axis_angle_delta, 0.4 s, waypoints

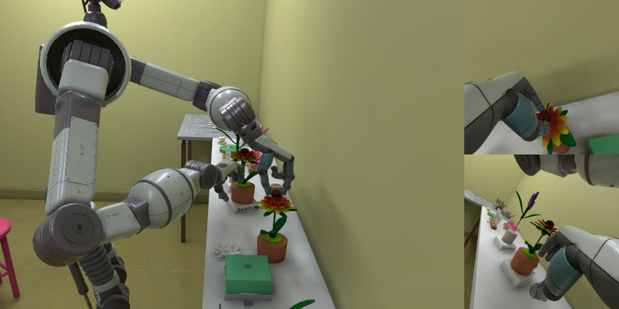R 473 -152 135, 43 34 -84, 66 52 55, 66, tips 21 15 154, 33 101 155, 9 101 155. L 529 -401 231, -2 -20 -98, -99 11 0, 13, tips 21 -33 153, 23 -78 155, 9 -55 86. Camera 31 -1378 692, 32 89 -31, 95 -32 4

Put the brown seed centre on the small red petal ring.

right position: 0.0 0.0 0.0; thumb: 0.0 0.0 0.0; index: 0.0 0.0 0.0; middle: 0.0 -0.1 0.0
left position: 0.0 0.0 -0.8; gripper: 0.0; thumb: 0.0 -0.4 -0.1; index: 0.0 0.3 -0.1; middle: 0.0 0.0 0.0
